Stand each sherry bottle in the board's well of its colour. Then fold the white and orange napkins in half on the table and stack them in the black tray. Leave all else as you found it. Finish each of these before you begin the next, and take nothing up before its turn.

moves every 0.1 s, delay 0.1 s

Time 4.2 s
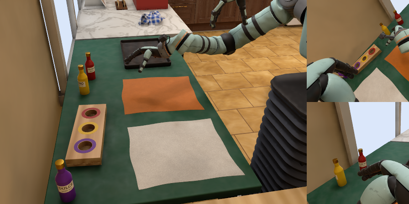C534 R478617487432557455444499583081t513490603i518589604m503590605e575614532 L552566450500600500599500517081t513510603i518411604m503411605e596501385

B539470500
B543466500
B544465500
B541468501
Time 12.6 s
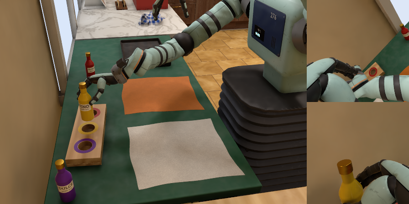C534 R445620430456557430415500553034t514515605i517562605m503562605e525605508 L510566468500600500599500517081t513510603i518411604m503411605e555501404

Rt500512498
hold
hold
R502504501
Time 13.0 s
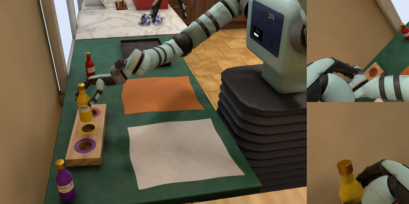C534 R444620430456557430415500553034t513515604i517562605m503562605e525605508 L510566468500600500599500517081t513510603i518411604m503411605e555500403

R501511500
R502513500
R502511501
R502505501
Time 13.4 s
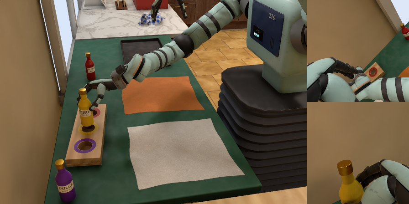C534 R444625429456557430415500553034t513515604i517562605m503562605e526607508 L510567468500600500599500517081t513510603i518411604m503411605e555501403

hold
hold
hold
R500504500
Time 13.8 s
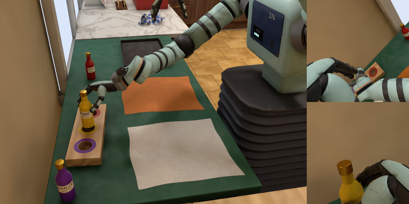C534 R445626430456557430415500553034t513515604i517562605m503562605e527607508 L510566468500600500599500517081t513510603i518411604m503411605e555501403

R500509500
R501510500 L501499500
R501510501
R501509500
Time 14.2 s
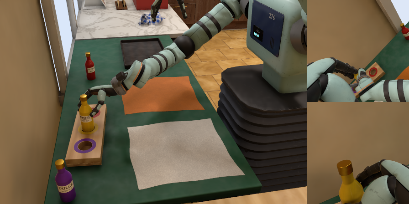C534 R444631430456557430415500553034t513515604i517562605m503562605e527608507 L510567468500600500599500517081t513510603i518411604m503411605e555501403

R502509500
R502505500
R501500501
hold
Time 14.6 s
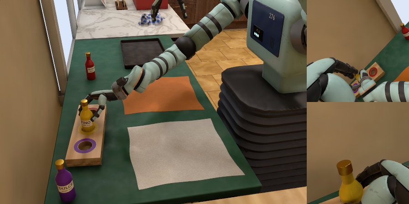C534 R444635429456557430415500553034t513515604i517562605m503562605e528609507 L510567468500600500599500517081t513510603i518411604m503411605e555501403

hold
Rt500506499i500496500m500498500
Rt501500500i500499500m500499500
Rt500499500i500501500m500501500
Rt500498500i500502500m500502500
Rt500498500i500503500m500503500
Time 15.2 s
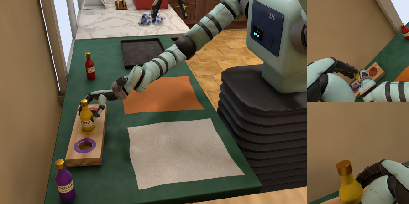C534 R444634430456557430415500553037t513514605i517563605m503563605e528609507 L510567468500600500599500517081t513510603i518411604m503411605e555501403

Rt500498500i500503500m500503500
Rt500494500i500506500m500506500
Rm500506500
Rt500496500
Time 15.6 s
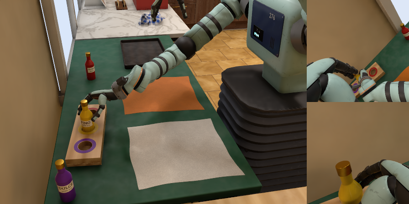C534 R444634430456557430415500553041t512512605i517566605m503566605e528609507 L510566468500600500599500517081t513510603i518411604m503411605e555501403

hold
hold
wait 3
R507491509t500497500i500503500m500503500e499503512
R512484518e500509523
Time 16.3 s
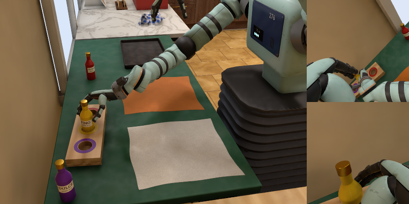C534 R444634430456557430415500553051t512508605i517570605m503571605e528609507 L510567468500600500599500517081t513510603i518411604m503411605e555501403

R513482524m500502500
R512483529500501500500
R507486537501504500500
R502490544500507500500e506509529
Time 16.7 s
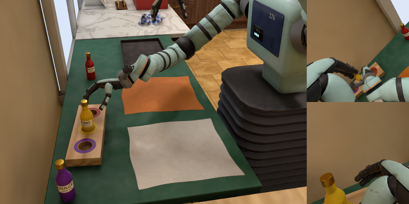C534 R449628440456557431416500554056t512505605i517573605m503574605e530614518 L510567468500600500599500517081t513510603i518411604m503411605e555501403

R498492548500508501500e506507530
R496493550500508500500e507506529
R496494551500509500500e507505528
R496494551500509500500e507503527
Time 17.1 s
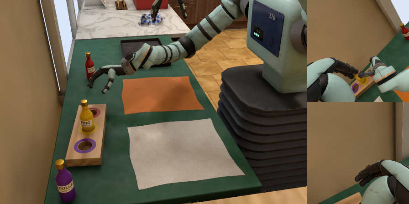C534 R448624460448557436422500563056t512505605i517573605m503574605e533617531 L510567468500600500599500517081t513510603i518411604m503411605e555501403

R496494550500509500500e508502526
R496494550500509500500e508501525
R496494550501509500500e508500524
R496494550501509501500e508499523
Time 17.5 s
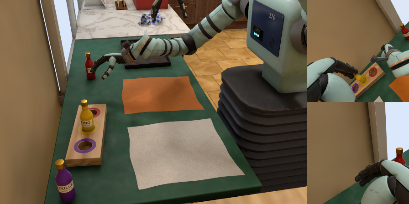C534 R445622483441557443431500573056t512505605i517573605m503574605e536619543 L510567468500600500599500517081t513510603i518411604m503411605e555501403

R496494549500509501500e508498522
R496494549500509500500e507497521
R496493549500509500500e506495521
R496494549500508500500
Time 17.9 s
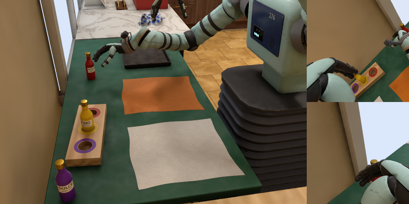C534 R443620505433557452441500581056t512505605i517573605m503574605e540618553 L510567468500600500599500517081t513510603i518411604m503411605e555501403

R496494549501508500500
R496493546501509500500e505493517
R497495538500508500500
R498495529500505500500
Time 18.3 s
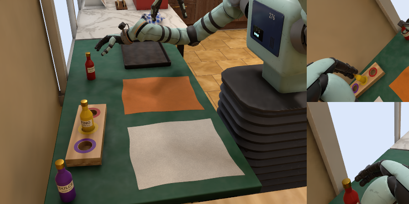C534 R440618527428557461452500588056t512505605i517573605m503574605e543615562 L510567468500600500599500517081t513510603i518411604m503411605e555501403

R500496515
R501498504501501500500
hold
hold
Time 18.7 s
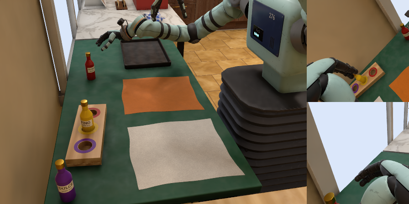C534 R439618535427557464456500590056t512505605i517573605m503574605e544614565 L510567468500600500599500517081t513510603i518411604m503411605e555501403

hold
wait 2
R501498498
hold
hold
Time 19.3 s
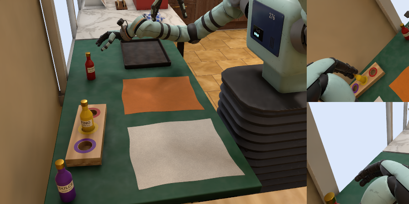C534 R439618535426558464456500590056t512505605i517573605m503574605e544614565 L510567468500600500599500517081t513510603i518411604m503411605e555501403

hold
R497509497
R492521495t501505500i500497500m500498500
R488526493500501501500t500502500i500498500e494502490
R485527492t500502500i500499500m500499500
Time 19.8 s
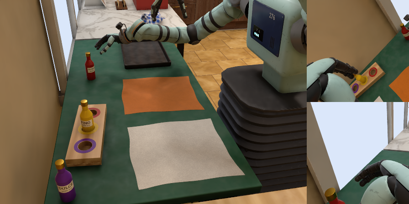C534 R437623534426558464456500590055t512505605i517573605m503573605e544615563 L510566468500600500599500517081t513510603i518411604m503411605e555501403

R485524492499500500500t500506500i500496500m500497500
R486519492t500501500i500499500m500499500
R487515492t500506500i500496500m500498500
R489512493t500498500i500501500m501500500
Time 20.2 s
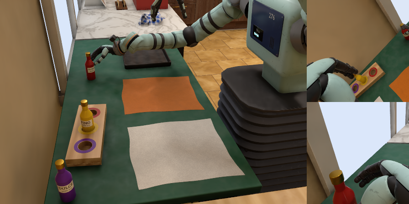C534 R430634531426557464456500590048t513510605i517569605m503571605e540615557 L510567468500600500599500517081t513510603i518411604m503411605e555501403

R494506495m501500500
Rm500501500
Rm499500500
Rt500502500i500497500m499497500
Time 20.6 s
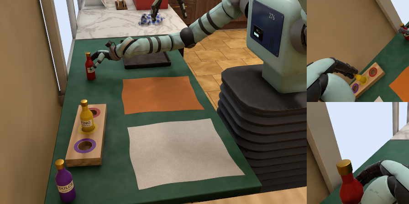C534 R427638529426557464457500590049t513509605i517570605m504571605e537615554 L510567468500600500599500517081t513510603i518411604m503411605e555501403

Rt500504500i500495500m500495500
Rm500495500
Rt500505500i500495500m500495500
Rt500504500i500495500m500495500
Rt500504500i500495500m500495500
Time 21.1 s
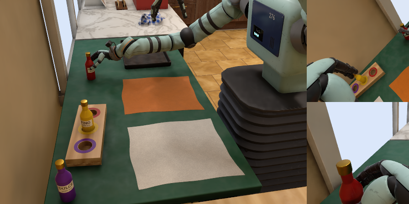C534 R427638529426557464457500590041t513512605i517565605m503566605e537615554 L510567468500600500599500517081t513510603i518411604m503411605e555501403

Rt500504500i500499500m500495500
Rt500502500i500498500m500499500
Rt500507499i500496499m500499499
Rt501511498i500493499m500497499
hold
Rt501512498i500491499m500495499
Ri500491498
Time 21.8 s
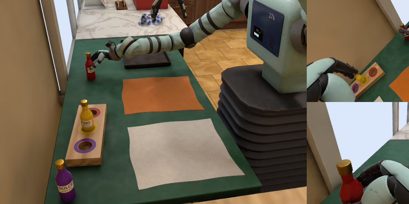C534 R427638529426557464457500590035t513515605i518563606m503563605e537615554 L510567468500600500599500517081t513510603i518411604m503411605e555501403

hold
hold
R501484500
R501471498e495493504
R503467488501499500500e493493501
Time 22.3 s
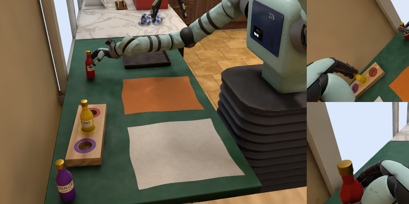C534 R427634529426557464457500590034t513515605i518562605m503562605e537615554 L510567468500600500599500517081t513510603i518411604m503411605e555501403

R506470477501497500500e493496495
R508479463500494500500e494500488
R509489452500492500500e495503482
R511495446500492500500e495504478
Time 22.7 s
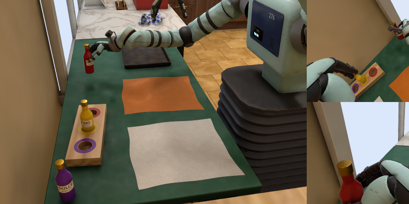C534 R429624517429557460451500587034t512515605i518562605m503562605e535613553 L510566468500600500599500517081t513510603i518411604m503411605e555501403

R511496445500492500500e494504477
R511496446500491500500e494503477
R511495447500491500500e494501476
R511494446500492501500e494499474
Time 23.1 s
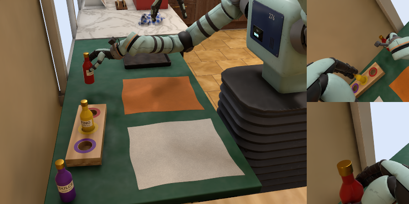C534 R434624493434558451440500580034t512515605i518562605m503562605e533616543 L510567468500600500599500517081t513510603i518411604m503411605e555501403

R511496446500492500500e493498473
R511496447500491500500e493497473
R511496447500491500500e494495473
R511497448500492500500e494494472
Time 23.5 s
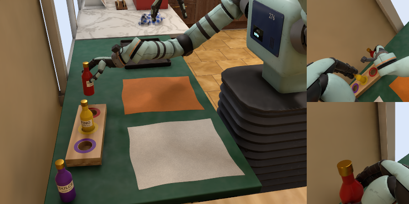C534 R438623469441558444431500572034t512515605i518562605m503562605e530615531 L510567468500600500599500517081t513510603i518411604m503411605e555501403

R510499451500492500500e495493473
R508507466500494500500e498496481
R505513483500497500500e500499491
R503509494
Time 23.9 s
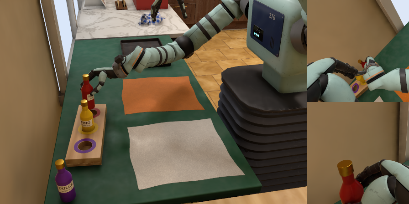C534 R442624452446558439425499566034t512515605i518562605m503562605e529613520 L510566468500600500599500517081t513510603i518411604m503411605e555501404

R502502499
hold
hold
hold
hold
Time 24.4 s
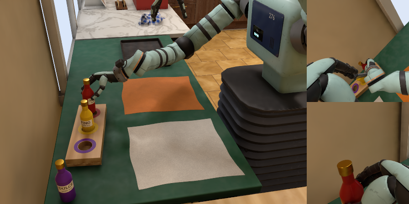C534 R442627450447558438424500565034t512515605i518562605m503562605e529613519 L510567468500600500599500517081t513510603i518411604m503411605e555501403

hold
R501498501
hold
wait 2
R502504500
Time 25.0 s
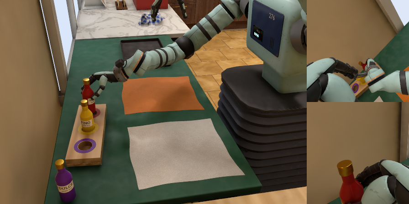C534 R442627450447558438424500565034t512515605i518562605m503562605e529613520 L510567468500600500599500517081t513510603i518411604m503411605e555501403

R502512500
R502515500
R502513500
R501507500
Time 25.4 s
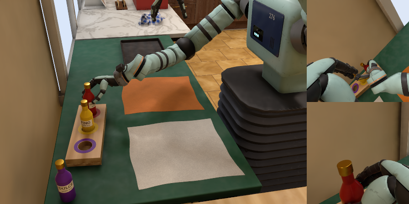C534 R442632450447558438424500565034t512515605i518562605m503562605e530615519 L510567468500600500599500517081t513510603i518411604m503411605e555501403

hold
hold
Rt502509499i499494499
Rt501503500i500498500m500499500
Rt500499500i500501500m500501500
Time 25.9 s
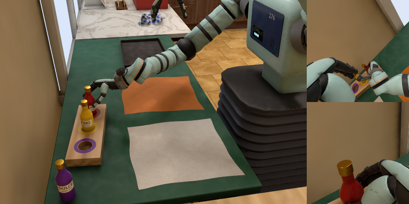C534 R442634450447558438424500565035t513515605i518562605m503562605e531615519 L510567468500600500599500517081t513510603i518411604m503411605e555501403

Rt500499500m500502500
Rt500498500i500502500m500502500
Rt500498500i500502500m500503500
Rt500495500i500506500m500506500
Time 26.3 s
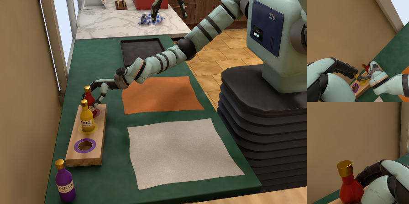C534 R442634450447558438424500565038t513513605i518563605m503564605e531615519 L510567468500600500599500517081t513510603i518411604m503411605e555501403

Rt500495500i500508500m500507500
Ri500506500
hold
hold
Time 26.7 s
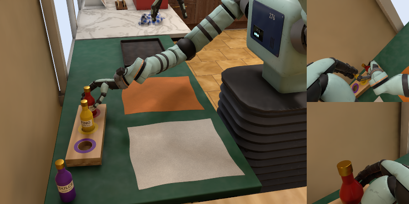C534 R442634450447558438424500565050t512508605i518571605m503571605e531615519 L510567468500600500599500517081t513510603i518411604m503411605e555501403

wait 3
L499499502501501501500
L495500506504502501500e489511496
L491501511506503502500e482519492
R501499500 L486501513509504503500e477526490
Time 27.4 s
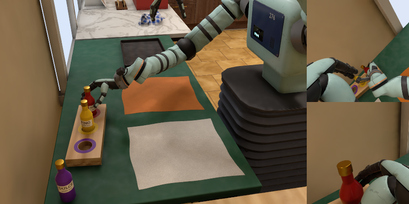C534 R442634450447558438424500565051t512507605i518571605m503571605e531615519 L509567469500600501599500516081t513510603i518411604m503411605e553502403

L482499515513504505500e474534486
L477497514516502506500e473541483
L470495510519499507500e472551480
L463492503522496508500e474559477
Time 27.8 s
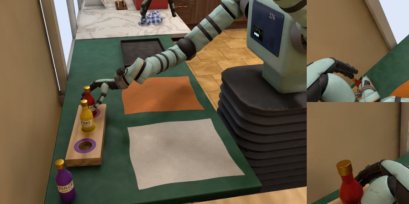C534 R442635450447558438424500565051t512507605i518571605m503571605e531615519 L500567476494598520599504511081t513510603i518411604m503410605e543516398

Re499499499 L456491492525492509500e479566475
L450493476526487510500e485571474
L445497457525481510500e493575473
L442504438524476509500e501577474
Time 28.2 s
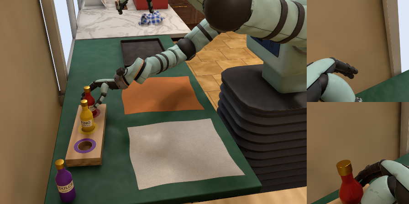C534 R442635450447558438424500565051t512507605i518571605m503571605e531615519 L483564476481586547597509522081t513510603i518411604m503410605e534543387

L445515420521471508500e510576475
L452527404518467507500e518574477
L463536393514465506500e525569480
L477545388509465504500e529562483
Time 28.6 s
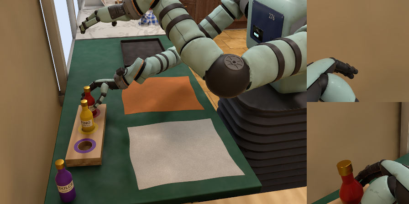C534 R442634450447558438424500565051t512507605i518571605m503571605e531615519 L458567447452565559581507559081t513510603i518411604m503410605e538574376

L491549389506466502500e532554486
L504549398503469501500e532546489
L513545411500472500500e530537492
L518538426499477499500e525528495
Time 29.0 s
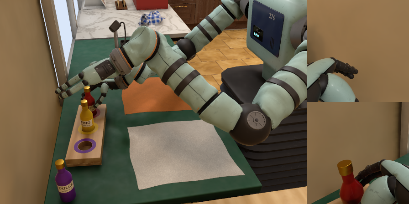C534 R442634450447558438424500565051t512507605i518571605m503571605e531615519 L449589392423555532538499592081t513510603i518411604m503410605e552598369

L517529445499482498500e519519497
L513519465498488499500e511512499
L507508484498494499500
hold
